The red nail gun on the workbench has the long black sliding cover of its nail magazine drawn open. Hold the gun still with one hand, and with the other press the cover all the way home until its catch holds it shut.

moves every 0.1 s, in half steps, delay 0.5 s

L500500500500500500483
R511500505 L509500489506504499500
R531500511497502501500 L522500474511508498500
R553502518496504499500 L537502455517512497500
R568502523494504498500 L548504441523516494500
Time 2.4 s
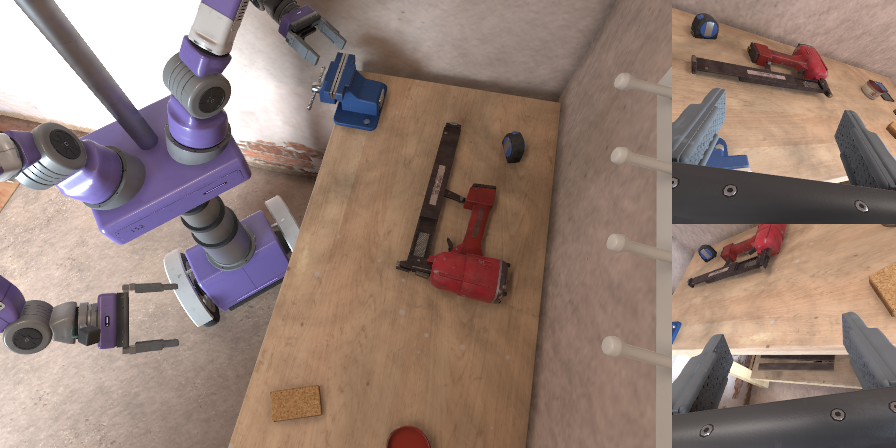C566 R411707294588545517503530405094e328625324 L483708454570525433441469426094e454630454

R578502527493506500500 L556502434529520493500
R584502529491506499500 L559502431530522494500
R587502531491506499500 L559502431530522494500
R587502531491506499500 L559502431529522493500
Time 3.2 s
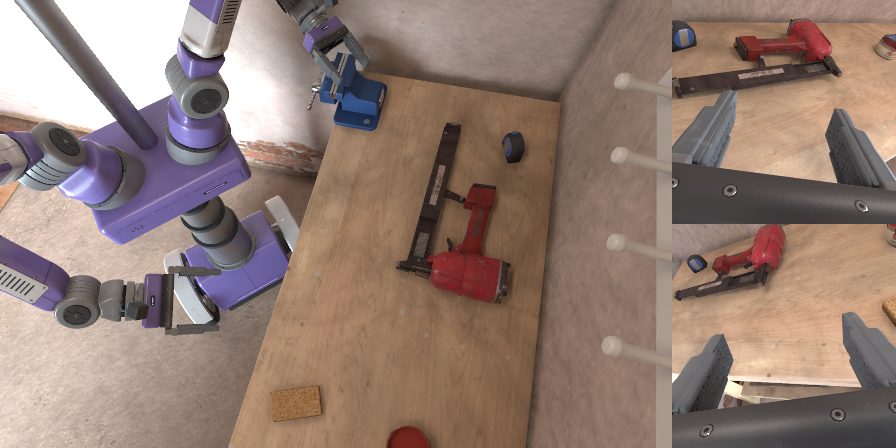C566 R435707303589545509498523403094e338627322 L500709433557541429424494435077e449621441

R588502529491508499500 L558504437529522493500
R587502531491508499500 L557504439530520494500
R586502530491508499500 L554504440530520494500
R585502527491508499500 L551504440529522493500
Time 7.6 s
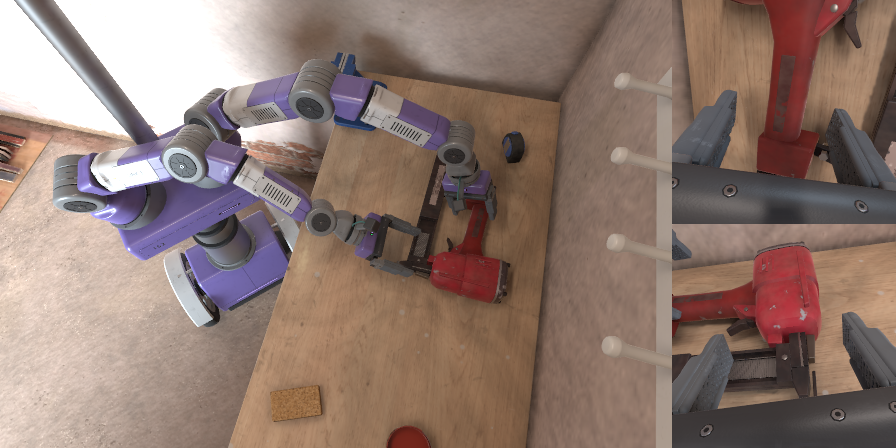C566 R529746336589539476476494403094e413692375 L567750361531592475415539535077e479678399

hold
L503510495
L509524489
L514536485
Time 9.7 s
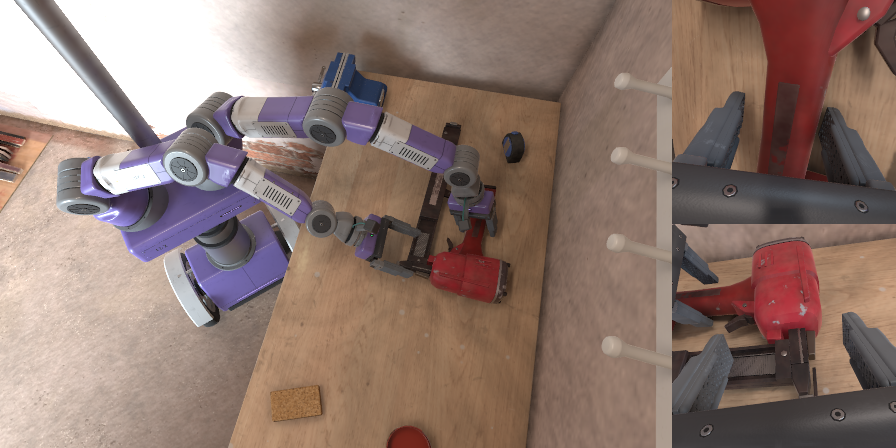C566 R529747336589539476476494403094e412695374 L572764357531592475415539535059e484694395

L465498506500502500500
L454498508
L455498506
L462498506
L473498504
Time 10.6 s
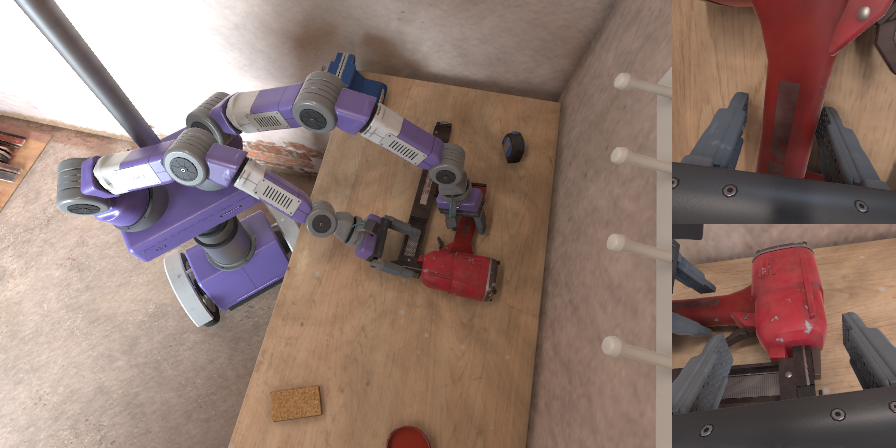C566 R529747336589539476476494403094e412695374 L565764358534591474415541534059e479682398

hold
hold
hold
hold
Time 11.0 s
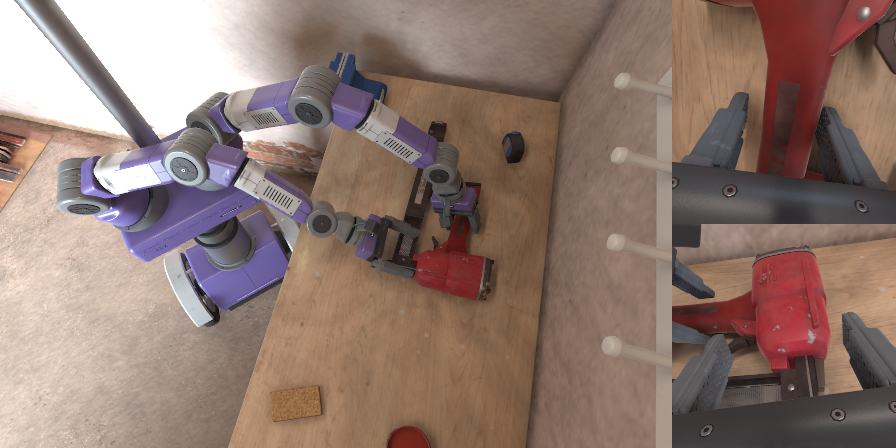C566 R529747336589539476476494403094e412695374 L563764358533591474415541534059e478681398

L500498500500500500500
hold
hold
hold
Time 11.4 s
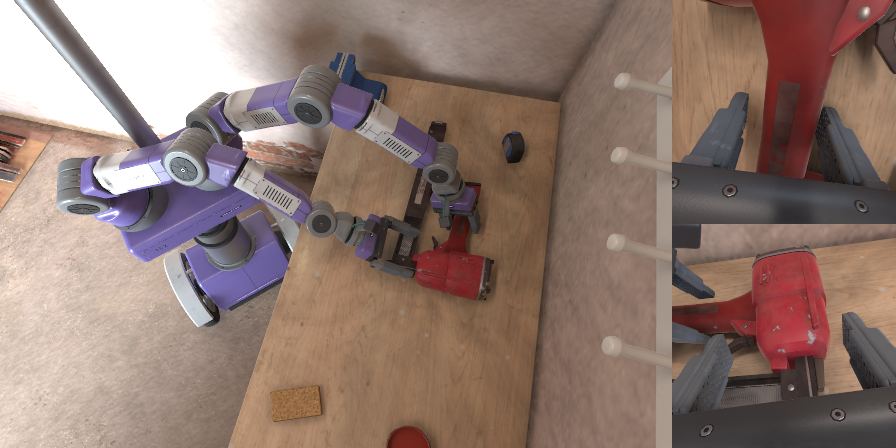C566 R529747336589539476476494403094e412695374 L563764358534590474415541534059e478681398

L500498500500500500518
hold
hold
hold
hold
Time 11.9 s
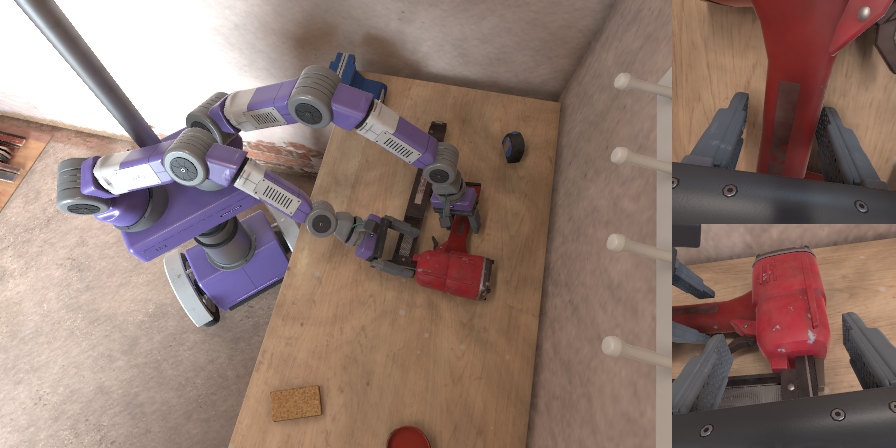C566 R529747336589539476476494403094e412695374 L563764358534590474415541534059e478681398

hold
R506504499 L495496504502502501500
R521516490500498500500 L485474509502504504500
R535526483 L477450516
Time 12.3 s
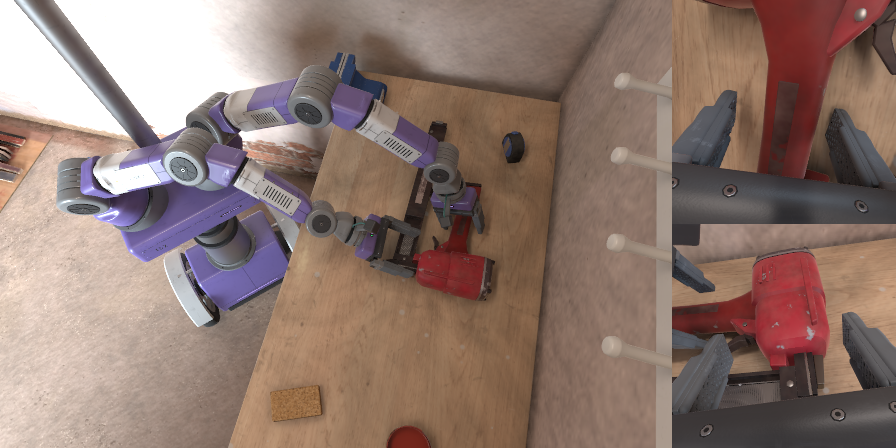C566 R529747336589539476476494403094e412695374 L563763358534590474415541533077e478681398

R540530483502498501500 L475432524
R538526489 L476432540501500503500
R532520492 L486452572499498504500
R523514491498500499460 L495476595498498503460
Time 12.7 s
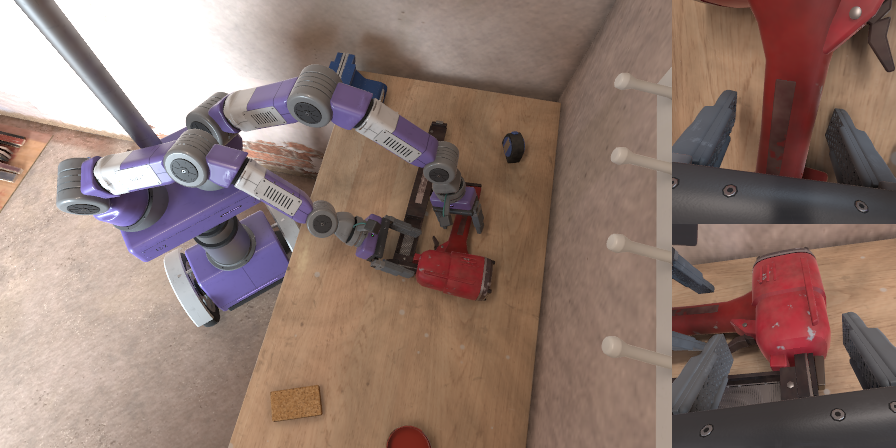C566 R531748335589539476477494403094e413697372 L561761359532591474415540535077e477679399

R511506490498500499460 L502492606499498502460
R503500495501500498460 L503500605499498502460
L503504605498498503500
R499502502500500500460 L503508608499496504500
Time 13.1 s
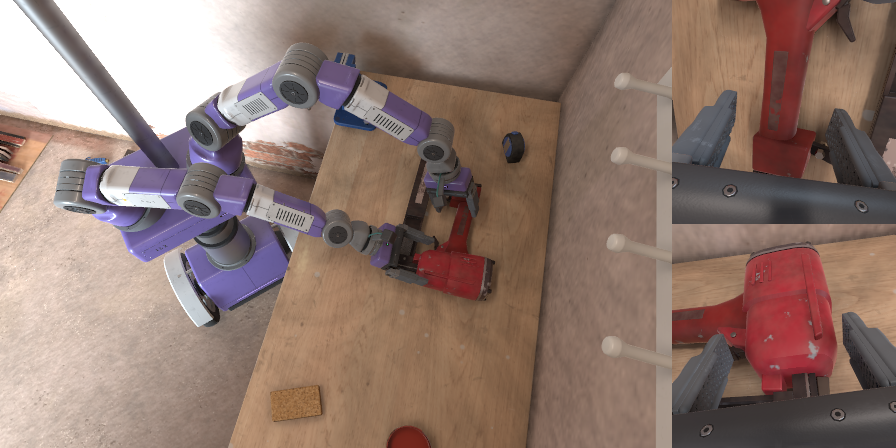C566 R539754332589540477477495403094e415713360 L557748369531592474415539535077e472669406

R500502500500500500490 L503510608501496503460
R500502500499500502490 L503508605499498502460
R500502500500500500490 L503508605499498502463
L503510605499498502500
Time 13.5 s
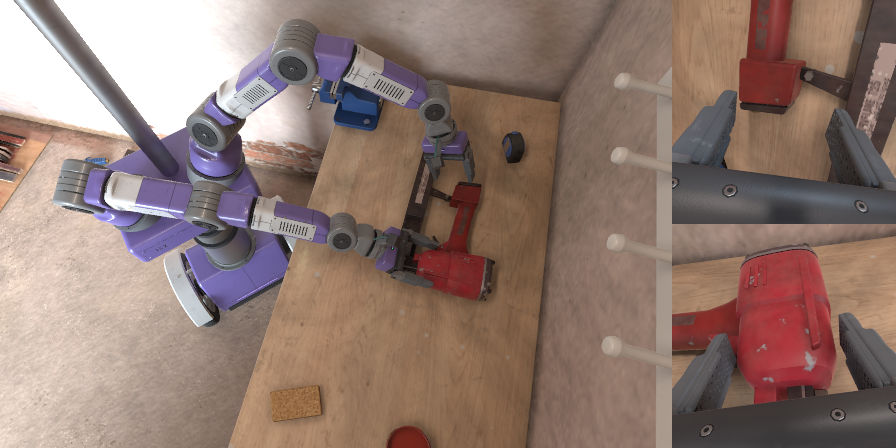C566 R540754331589539477477495403082e415719358 L557748392530592473413538533066e470667417

L503508605498498503500
L503510605
L504512603499498502500
L503518593499496502500
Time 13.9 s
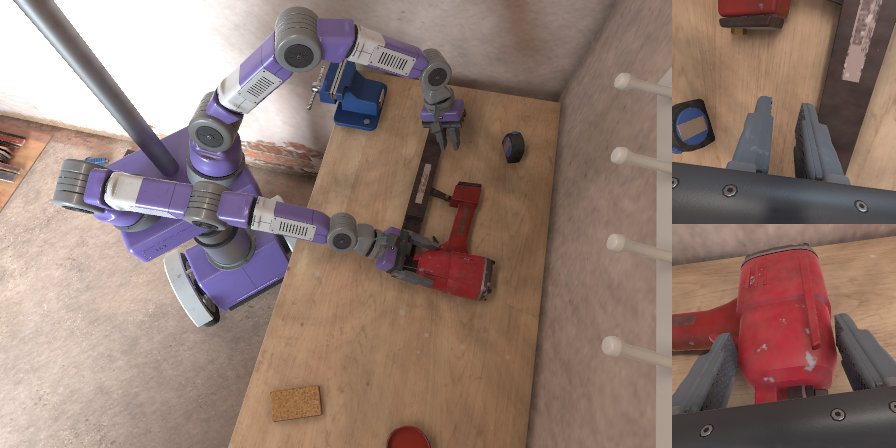C566 R540754331589539477477495403082e415719358 L558749415529592473412536531008e471668425

L501536568
L500552540
L499554516
L498548499502500501500
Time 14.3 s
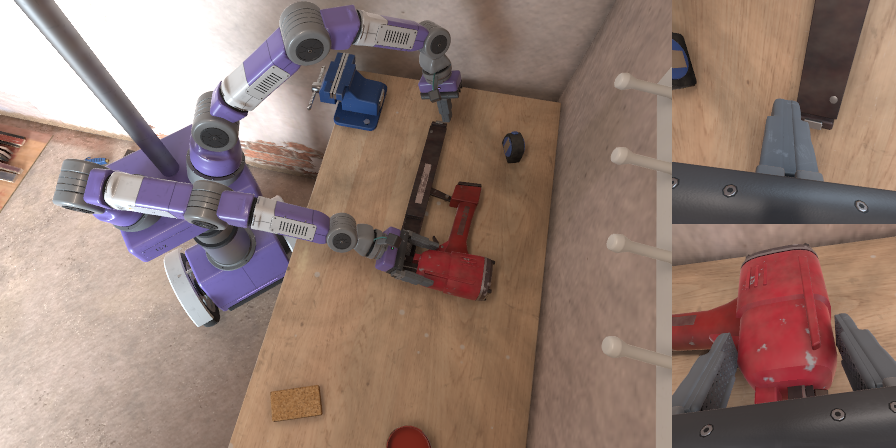C566 R540754331589539477477495403082e415719358 L558752438527592473411535529000e474673433

L498542496
L499532497
L500518500
hold
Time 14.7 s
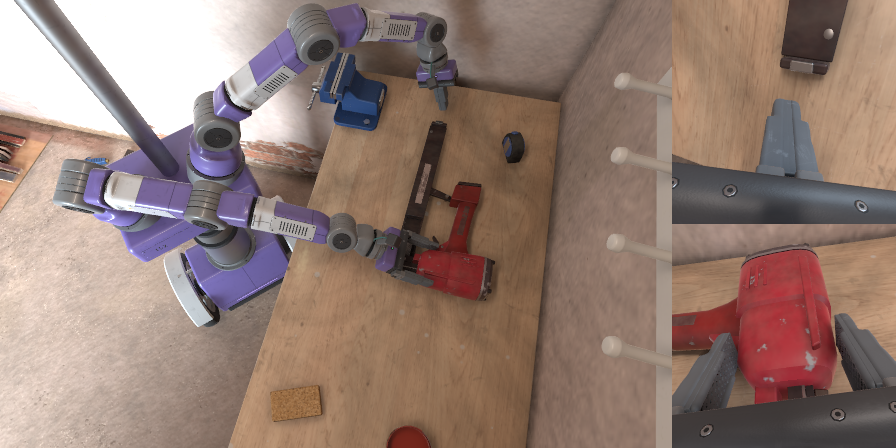C566 R540754331589539477477495403082e415719358 L558761448527592472411535528000e477680438

hold
L495498485
L491498470
L490498460
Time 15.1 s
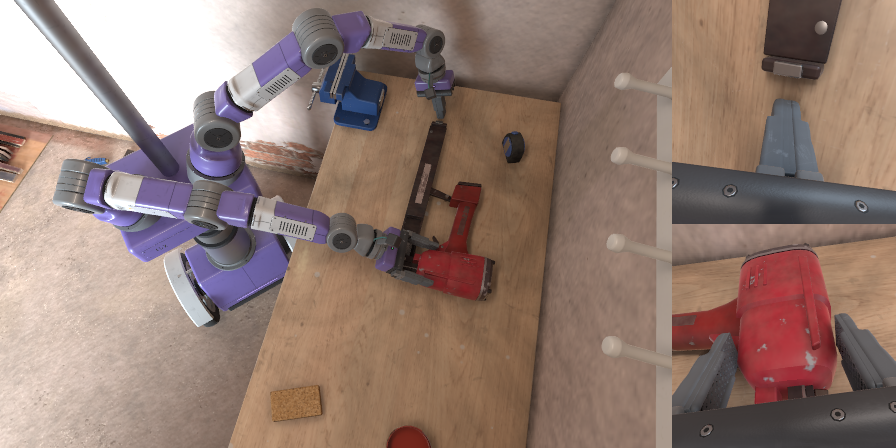C566 R540754331589539477477495403082e415719358 L558768447527593473410534528000e479682438

L489498459
L486496452
L482496443
R500502500 L483496439
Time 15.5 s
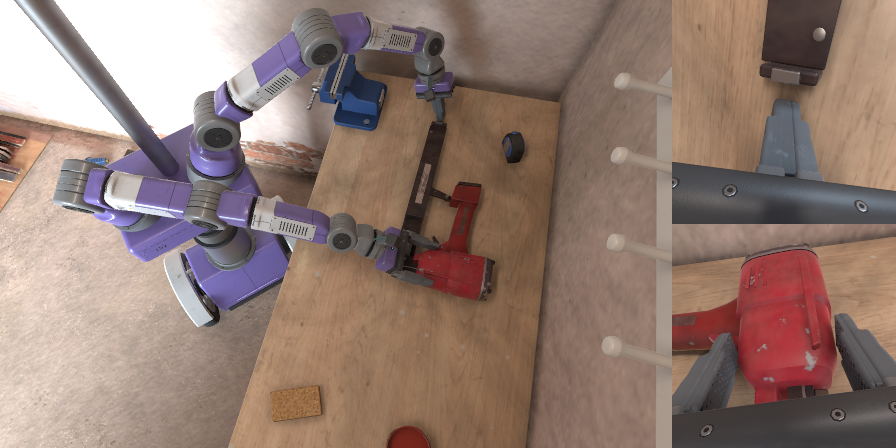C566 R540754331589539477477495403082e415719358 L557767444527592473410534528000e478680437

L483496439
L484496441
R500502500 L484496444
L486498455
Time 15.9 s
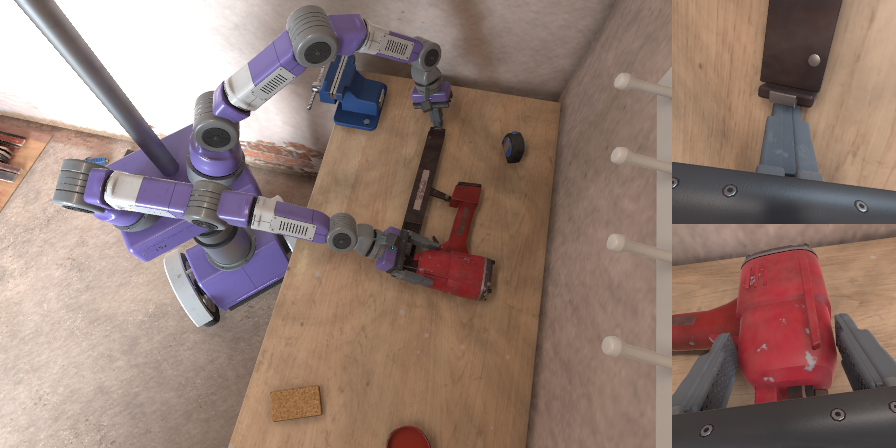C566 R540754331589539477477494403082e415719358 L554767435527593474410534528000e475675433

L490500467
L495500478
L496500481
L494500480
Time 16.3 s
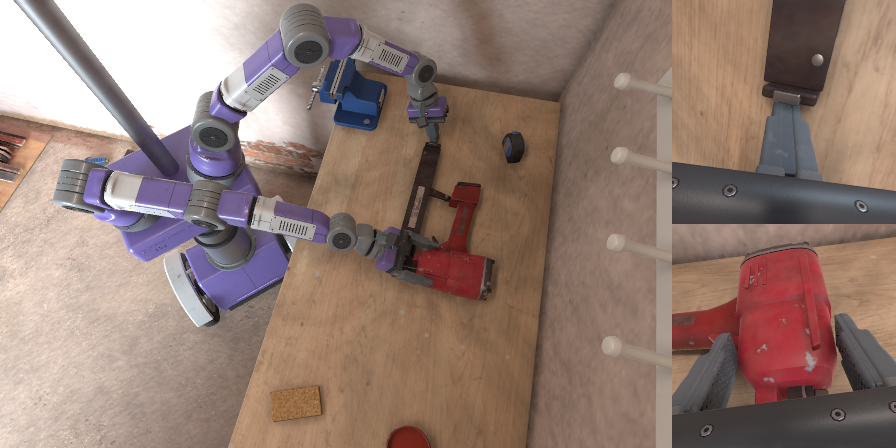C566 R540755331589539477478494403082e415718358 L550766422527593473410534528000e473670428

L495500482
L497500486
L499500487
hold
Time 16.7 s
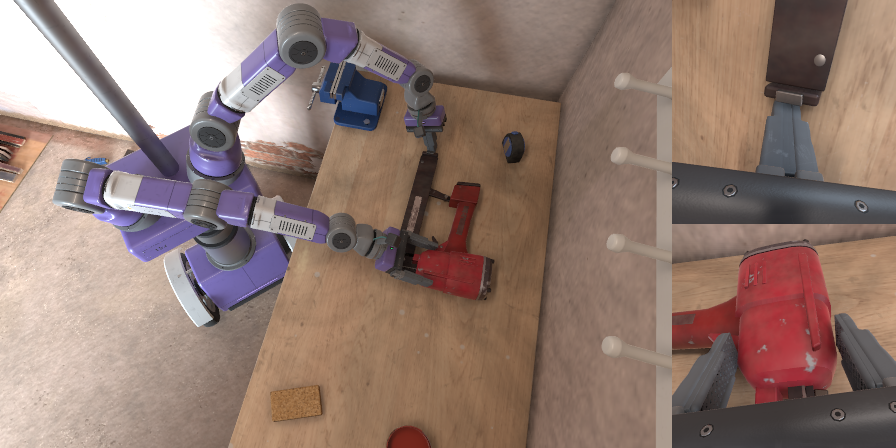C566 R540755331589539477478494403082e415718358 L549766417527593473410534528000e472669426

hold
R504498501500502500512 L504498505
L508492520
L511476531
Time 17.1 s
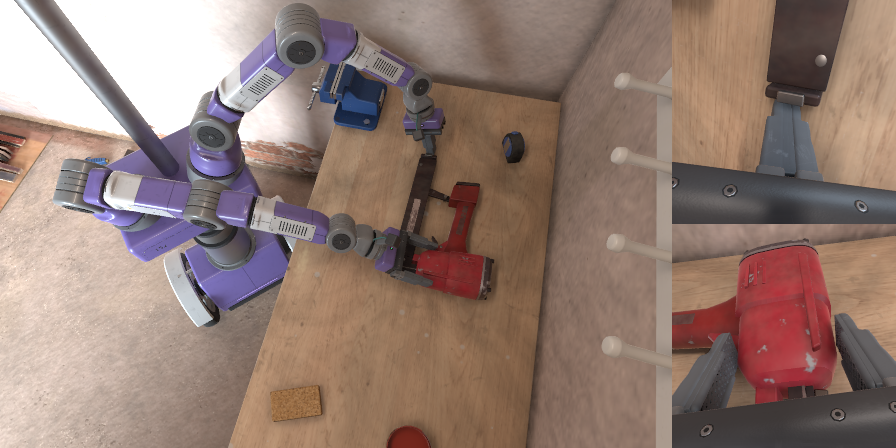C566 R540755331589539478478494403082e415718357 L548766416527593474410534528000e471668426

L509460530497500501540
L500438519498500499540
R499496502 L490424508500500500540
R487490508 L478426500500500500540
R476486511 L471434497500500500540
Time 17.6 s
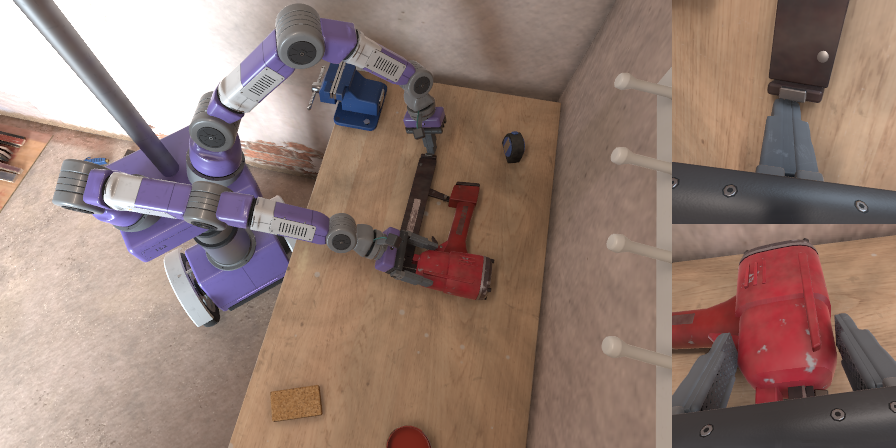C566 R540755331589540478478494403086e415719357 L549764418527593473410534528000e471668427

R462474506500500500500e497414563 L465438499500500500540
R452466504e489420579 L464440496500500500540
R445452504e481422576 L470452495502500501540
R442444508 L478464497502500501533
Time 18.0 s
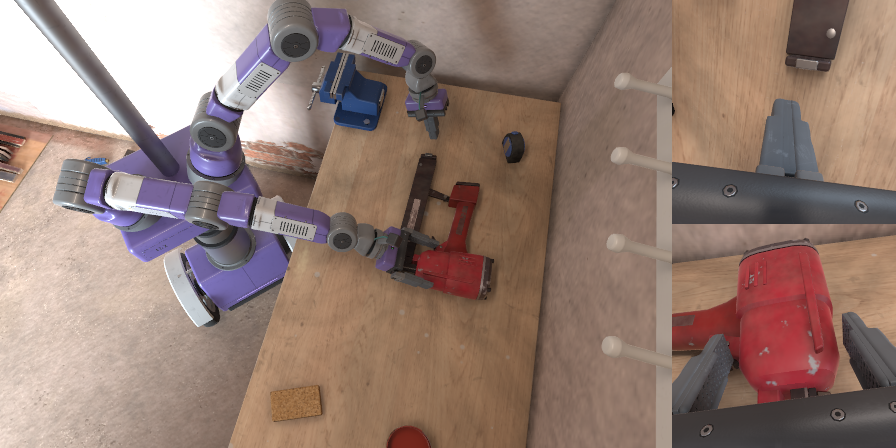C566 R540754332589539477478494403094e415715359 L548750422527592473410534528010e465662428

R444444509 L487478498
R451448509500502500500 L494490498
R461458508
R471470507
